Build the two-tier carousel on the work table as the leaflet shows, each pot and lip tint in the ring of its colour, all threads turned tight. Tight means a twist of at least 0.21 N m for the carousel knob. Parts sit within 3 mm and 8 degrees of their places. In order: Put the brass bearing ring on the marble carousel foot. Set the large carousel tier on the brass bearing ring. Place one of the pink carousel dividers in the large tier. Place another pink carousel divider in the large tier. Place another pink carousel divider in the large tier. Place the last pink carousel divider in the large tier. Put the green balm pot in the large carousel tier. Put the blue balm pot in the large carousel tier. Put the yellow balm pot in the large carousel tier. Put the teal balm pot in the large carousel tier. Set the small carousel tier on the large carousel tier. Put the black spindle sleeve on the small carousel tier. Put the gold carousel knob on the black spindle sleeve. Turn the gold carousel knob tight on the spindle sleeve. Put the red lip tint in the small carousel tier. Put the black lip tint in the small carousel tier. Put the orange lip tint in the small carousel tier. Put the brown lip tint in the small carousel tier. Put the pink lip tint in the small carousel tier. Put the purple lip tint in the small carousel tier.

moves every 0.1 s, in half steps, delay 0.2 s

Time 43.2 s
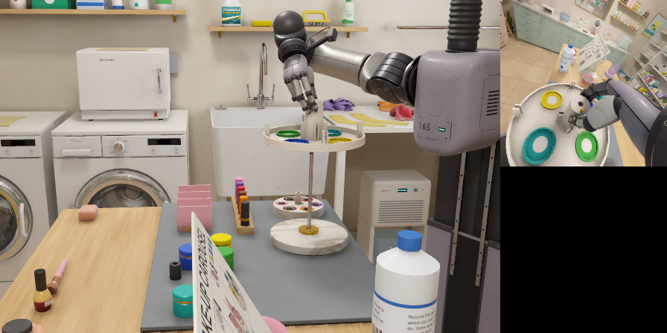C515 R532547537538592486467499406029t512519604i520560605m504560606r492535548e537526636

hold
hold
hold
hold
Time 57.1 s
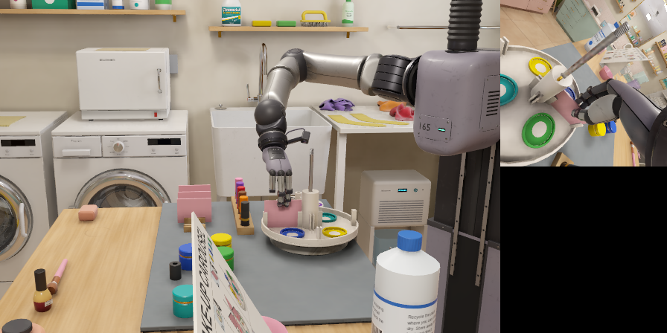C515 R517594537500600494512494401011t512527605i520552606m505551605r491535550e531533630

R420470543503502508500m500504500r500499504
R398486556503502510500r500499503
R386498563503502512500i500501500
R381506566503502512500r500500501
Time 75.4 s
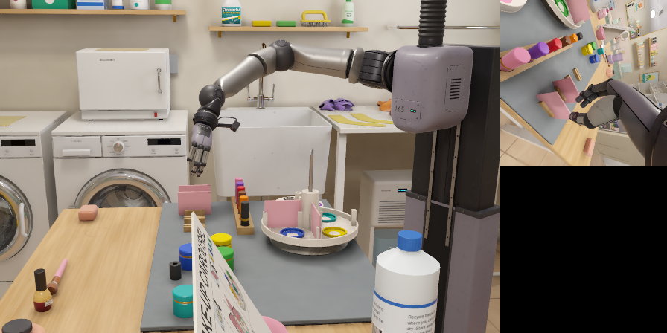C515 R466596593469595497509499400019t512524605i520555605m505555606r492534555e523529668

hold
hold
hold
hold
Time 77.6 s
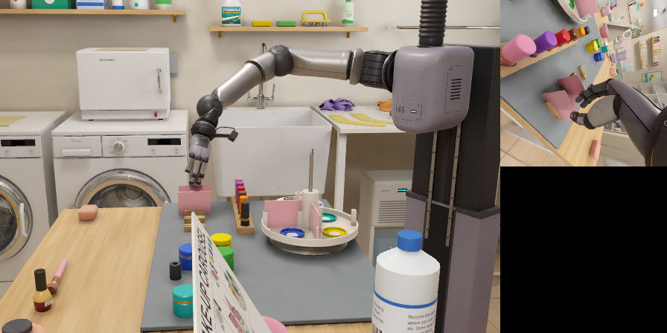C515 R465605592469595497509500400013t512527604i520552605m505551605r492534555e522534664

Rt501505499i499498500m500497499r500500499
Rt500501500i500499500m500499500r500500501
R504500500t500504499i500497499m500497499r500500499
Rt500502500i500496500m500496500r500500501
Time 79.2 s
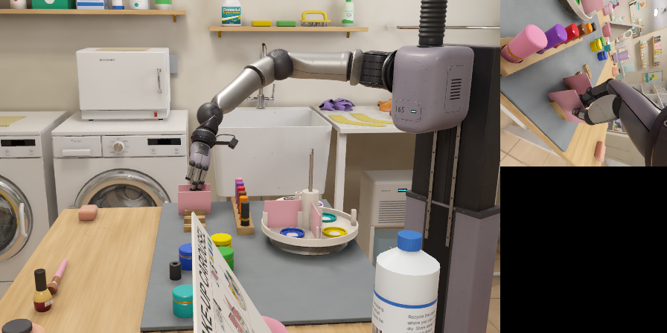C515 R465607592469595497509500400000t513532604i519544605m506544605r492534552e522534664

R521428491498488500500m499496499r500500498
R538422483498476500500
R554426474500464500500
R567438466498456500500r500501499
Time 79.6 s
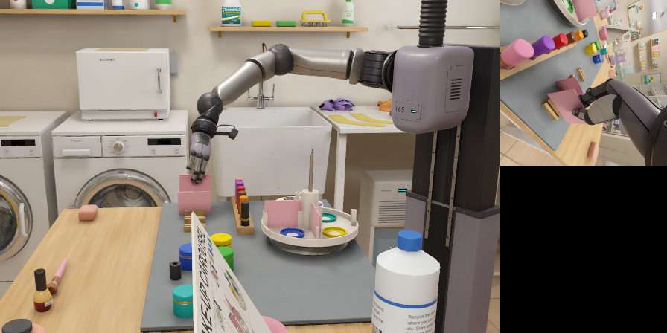C515 R467598591469595495513499401000t513532604i519544605m505544605r492534550e522529666

R573450463498450500500
R575462463498450500500
R575470463498450498500
R575476463498450498500
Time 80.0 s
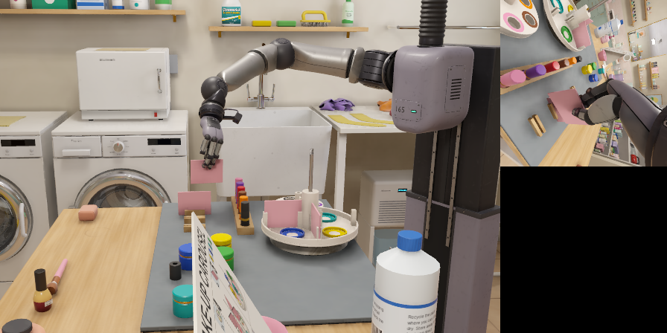C515 R477588585471595488536499407000t513532604i520544605m505543605r492535549e523527667

R573480463498450498500
R573482463498450498500e495506477
R573486463498450498500e493512473
R573488463498450498500e494508469
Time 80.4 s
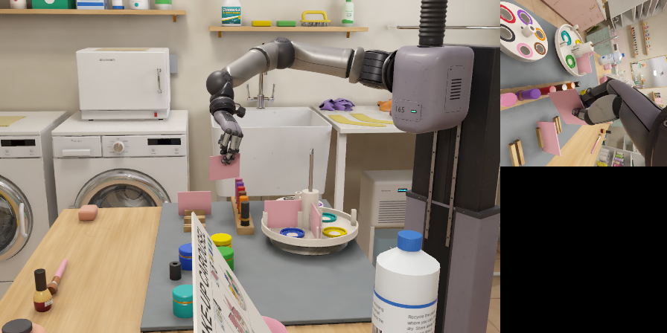C515 R488585579477595479560497420000t513532604i520544605m505543605r492535549e522527664

R575492461498450498500e494504463
R573492461498450498500e495504459
R575494461498450498500
R573496461500450498500
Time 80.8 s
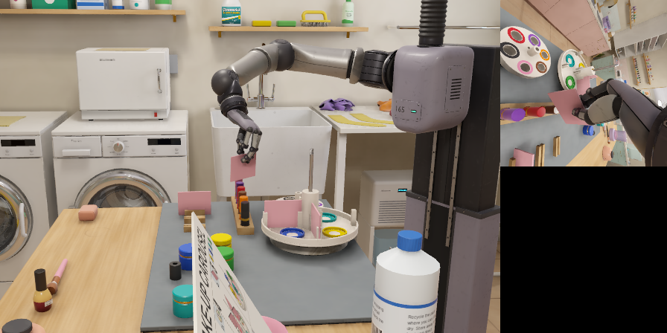C515 R500583573484595473580496439000t513532604i520544605m505543605r492535549e521528659

R573498463500450498500
R573498461500450498500
R573500461500450498500
R573502461498450498500
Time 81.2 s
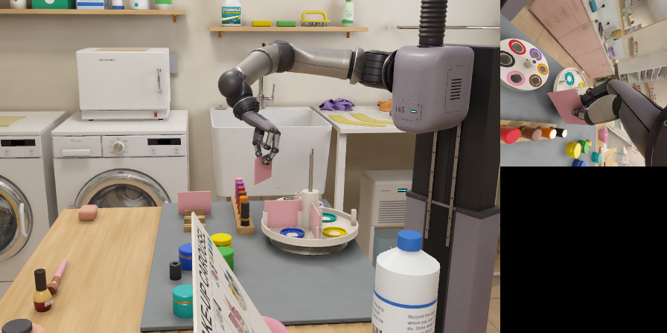C515 R511583567493595470593495464000t513532604i520544605m505543605r492535549e521529651

R573504461498450500500
R573508461500450500500
R569512460500452500500
R553522462500466498500
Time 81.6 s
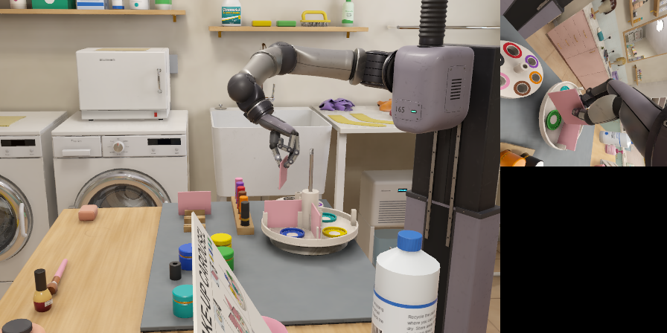C515 R523583560503595469599494491000t513532604i520544605m505543605r492535549e522530641

R534528466500480498500
R517524478
hold
hold
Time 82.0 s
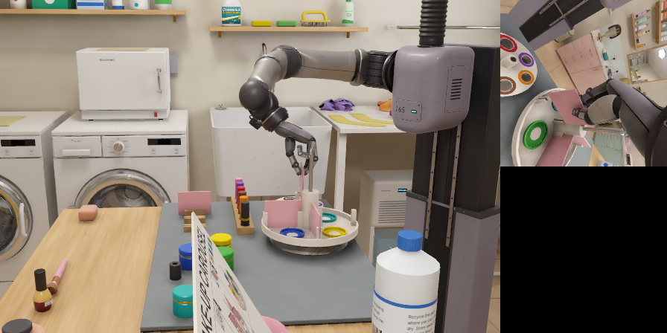C515 R531587555509595470599493509000t513532604i520544605m505543605r492535549e523532631

R504500499500500502500t499506499m500496498r500501499
hold
hold
hold
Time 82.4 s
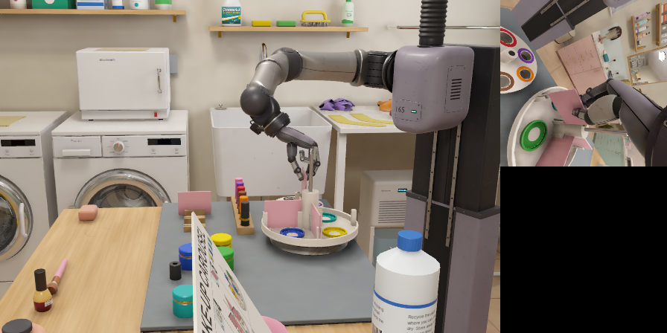C515 R531588554509595470599493510000t512532605i519544605m505543605r492536548e524532631

R502498498500496500500
R502498498500492498500
R502500496500488498500
R502502496502488498500
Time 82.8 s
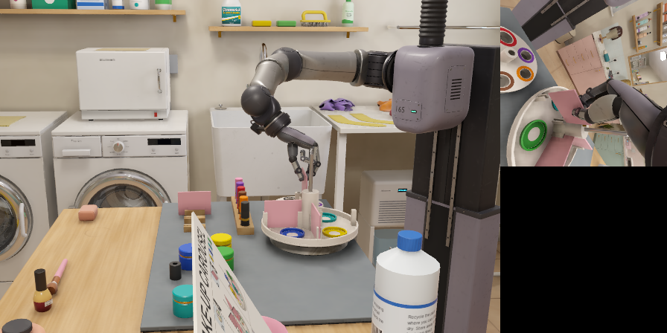C515 R531588554510595470599493511000t512532605i519544605m505543605r492536548e524532630

R502506498
R502508498
R504512500500498500500
R502512500
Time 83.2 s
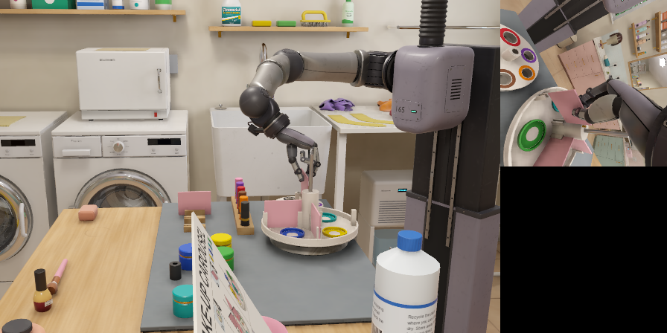C515 R531589553512595472598492516000t512532605i519544605m505543605r492536548e525533628

R502514500
R502514500
R504514500
R504514500
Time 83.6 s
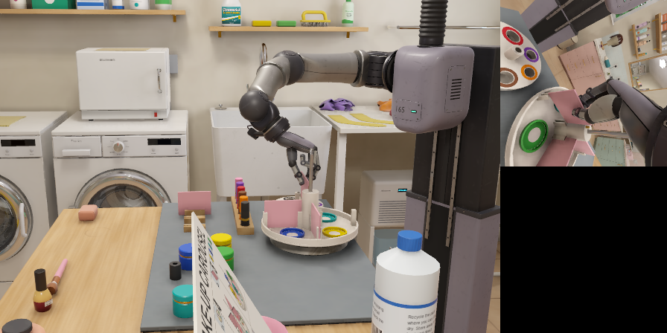C515 R531591553512595471598492517000t512532605i519544605m505543605r492536548e525535627

R502514498
R502514496
R503514494
R503514494
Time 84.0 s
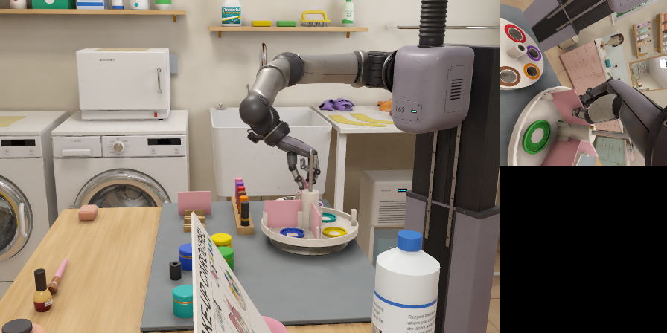C515 R531593553512595471598492517000t512532605i519544605m505543605r492536548e525536627

R502514496
R502514498
R504514500
R504514500
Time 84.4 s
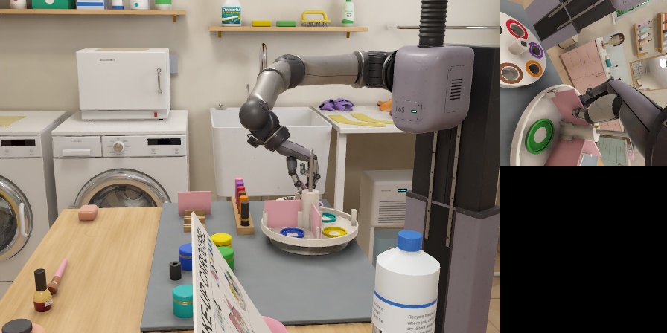C515 R531596552512595471598492517000t512532605i519544605m505543605r492536548e525537626

R502514500
R502514500
hold
hold
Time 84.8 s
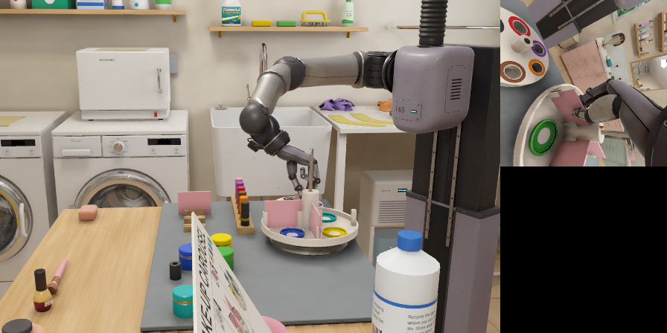C515 R531598553512595471598492517000t512532605i519544605m505543605r492536548e525538625

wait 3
R502498498t500504499i500499500m500498499
Rt500501500i500499500m500499500
R502496498t500499500i500501500m500501500
R502494500t500497500i500503500m500503500
R502484500t500496500i500504500m500504500
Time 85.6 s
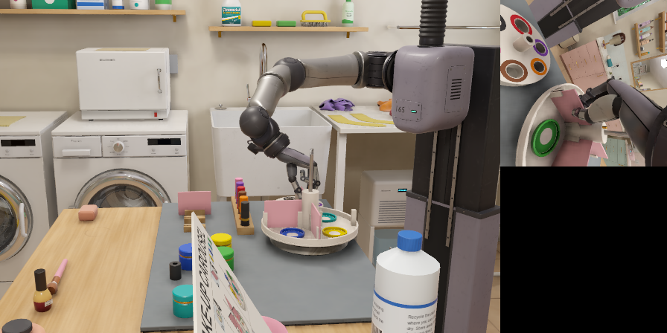C515 R531599553512595471598492517001t513531605i520545606m506544606r492536548e525539625

R502472500t500493500i500507500m500509500r500499502e497492508
R504464500t500495500i500506500r500499504e495492507
R504462500i500505500r500499505e497488506
R504472500t500500499r500499505
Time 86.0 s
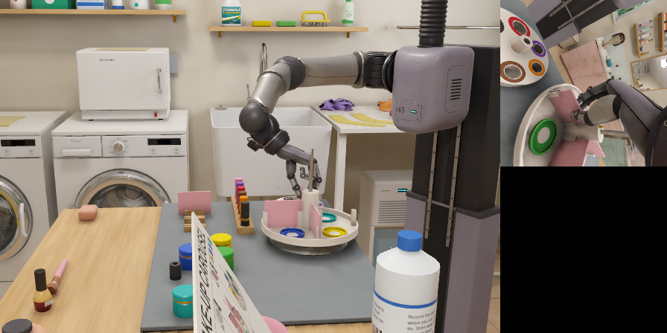C515 R531596553512595471598492517014t512525605i520551605m506552605r492535550e525538626

hold
Rr500499502
Rr500500501
Rr500500501
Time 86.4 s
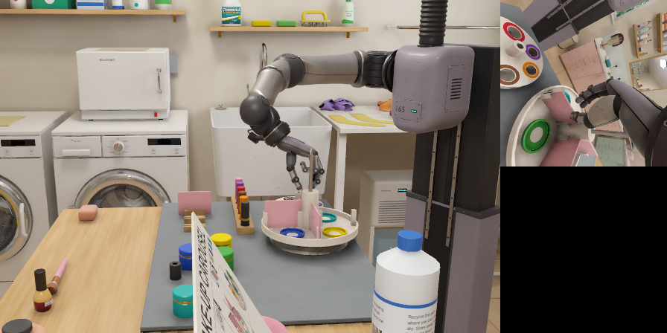C515 R532593553512595471598492517016t513525604i520553605m506554606r492534555e525536627

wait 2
Re498514504
hold
Re499542506
Re499550506
Re501550508
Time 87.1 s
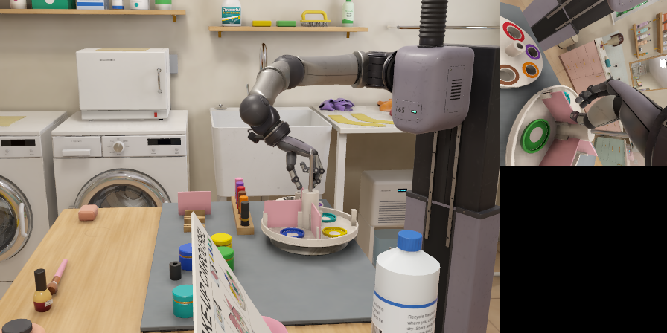C515 R532593553512595471598492517016t513525604i520553605m506554606r492534555e525538627

hold
hold
R502498498
hold
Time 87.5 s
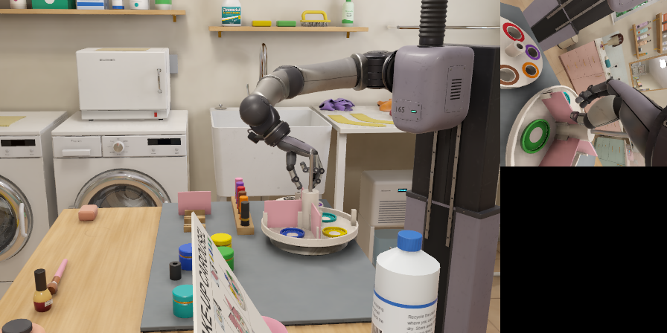C515 R532593553512595471598492517016t513525604i520553605m506554606r492534555e525545628

hold
hold
R491490505500508500500t500498501i500502500m500502500
R479480509502516502500
R462476517502530502500
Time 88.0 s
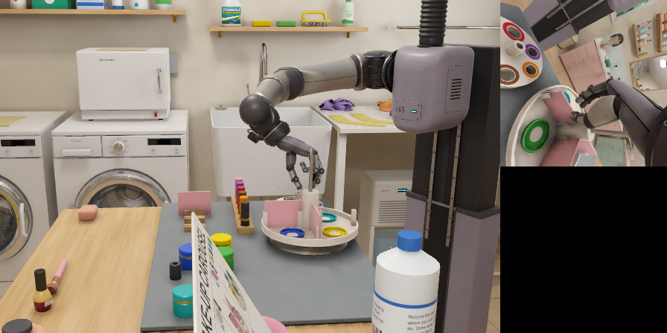C515 R531593553512595471598492517016t513525604i520553605m506554606r492534555e525545628

R449480522504540502500
R441486525504546502500
R436492526504548502500
R436494526504550502500e488500549
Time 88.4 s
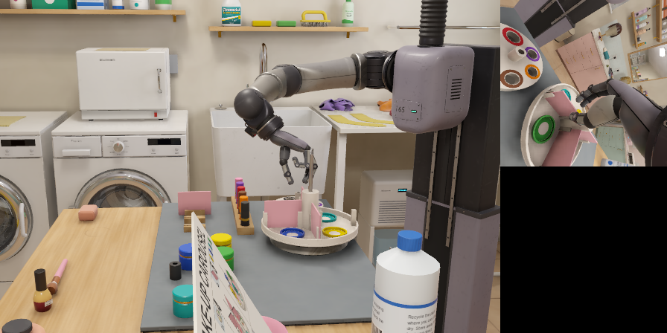C515 R525590555507596471600493500020t512523605i520555605m506556606r492534555e523542635

R434498526504550500500
R435500524504550500500
R435500524504550500500
R435502524504550500500
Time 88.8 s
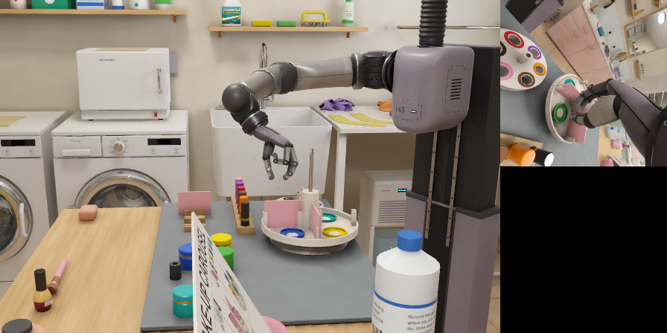C515 R514589559498596473596494473020t512523605i520555605m506556606r492534555e521542642

R436502526504550500500
R436504526504550500500
R434504526504550500500
R435504524504550500500
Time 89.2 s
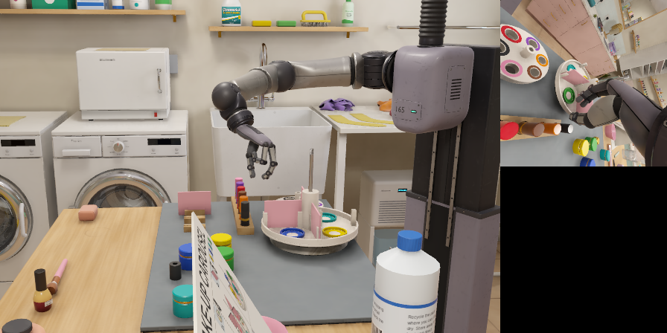C515 R502590564490597477583495445020t512523605i520555605m506556606r492534555e521541648

R435506524506550501500
R435506524504550500500
R435508524504550499500
R435508524504550499500e502502516
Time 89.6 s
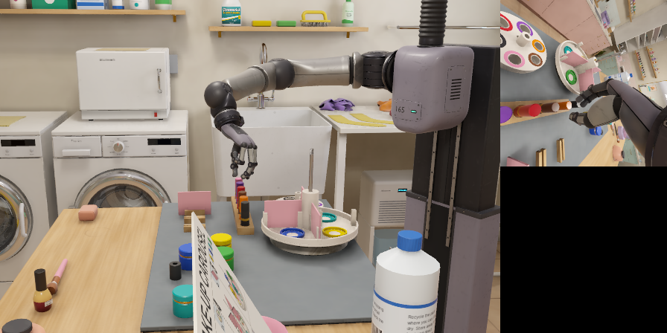C515 R492591568486597483568497426020t512523605i520555605m506556606r492534555e520540652

R433508524504550499500
R435510524504550499500
R433510524504550499500
R433512524502550498500
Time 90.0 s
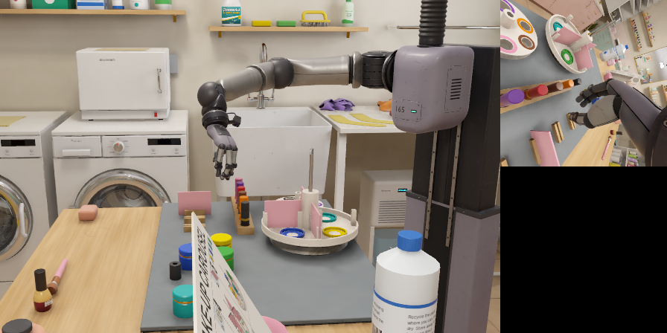C515 R481592572483598489545498411020t512523605i520555605m506556606r492534555e521540654

R435514524502548498500
R447520520502538498500
R464526514502528498500
R481522508
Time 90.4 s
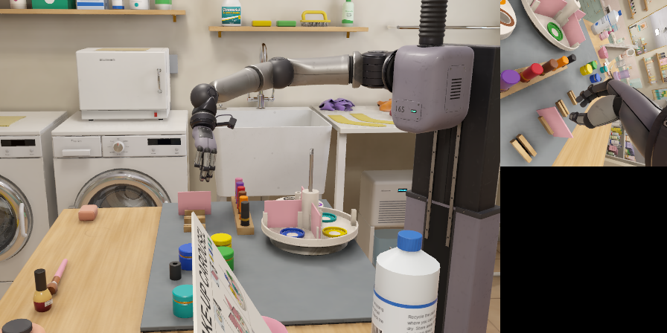C515 R469595577482598496517499401020t512523605i520555605m506556606r492534555e521540653

R492512503
hold
hold
hold
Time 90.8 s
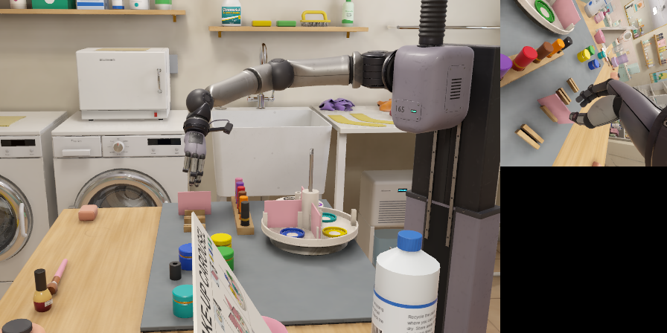C515 R466598578483598498510500401020t512523605i520555605m506556606r492534555e521541652

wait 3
R504496500
hold
R504496500
hold
hold
R504512500500502500500
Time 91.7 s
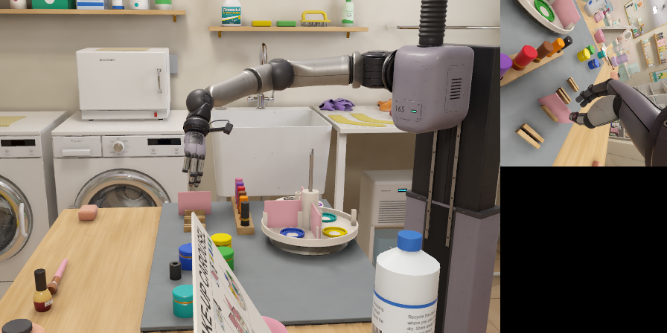C515 R466598578483598498510500401020t512523605i520555605m506556606r492534555e521541653

R504526500t500502500i500498500m500498500
R504540500
R504544500t500506500i500496500m500495500
R502540498i500495500m500494500
R504532499t500506498i500498499m500497499
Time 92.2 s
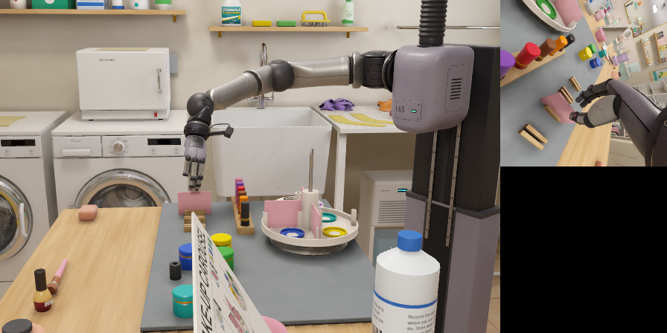C515 R466602578483599498509500400017t512525605i520554605m506554606r492534555e521543652

Rt500502500i500497500m500497500
R502508500t500501500m500499500
R502502500
Rt500504500i500496500m500496500
